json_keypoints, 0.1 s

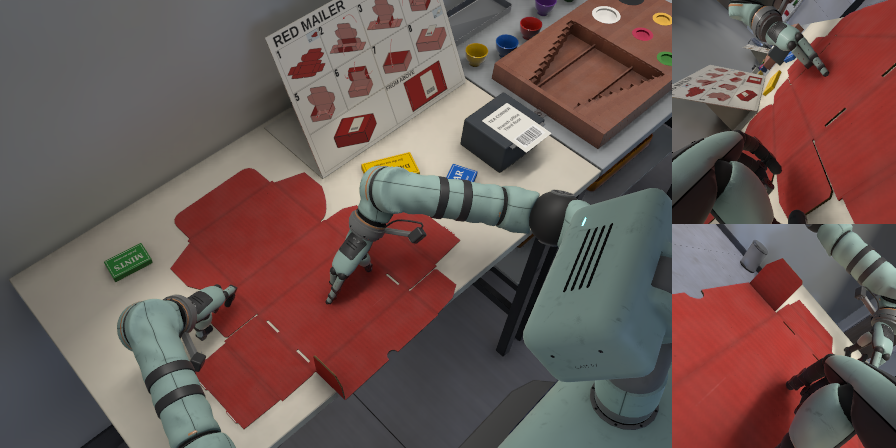R 524 -53 11, 1 1 -100, 2 100 1, 60, tips 11 -12 103, 12 86 105, 5 37 61. L 630 156 17, 8 -16 -98, -22 96 -17, 26, tips 13 -13 91, 13 -65 91, 5 -37 62. Base. Camera 34 432 1116, 44 -41 -80, -69 -72 -1
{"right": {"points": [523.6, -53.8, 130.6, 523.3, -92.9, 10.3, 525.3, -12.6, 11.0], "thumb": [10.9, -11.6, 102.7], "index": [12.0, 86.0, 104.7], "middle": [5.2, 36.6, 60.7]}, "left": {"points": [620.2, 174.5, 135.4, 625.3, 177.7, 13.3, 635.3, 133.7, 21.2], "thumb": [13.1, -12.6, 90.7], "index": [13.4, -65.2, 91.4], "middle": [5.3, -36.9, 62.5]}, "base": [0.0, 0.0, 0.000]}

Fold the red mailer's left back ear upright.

{"right": {"points": [524.3, -54.2, 121.0, 523.4, -86.6, 0.9, 525.2, -21.4, 1.0], "thumb": [12.1, -7.6, 103.9], "index": [12.7, 86.0, 104.4], "middle": [5.3, 36.6, 60.1]}, "left": {"points": [620.7, 173.7, 133.4, 625.7, 177.4, 11.4, 635.8, 132.8, 19.2], "thumb": [13.0, -12.5, 90.7], "index": [13.3, -65.9, 91.5], "middle": [5.3, -36.5, 62.5]}, "base": [0.0, -0.1, 0.000]}
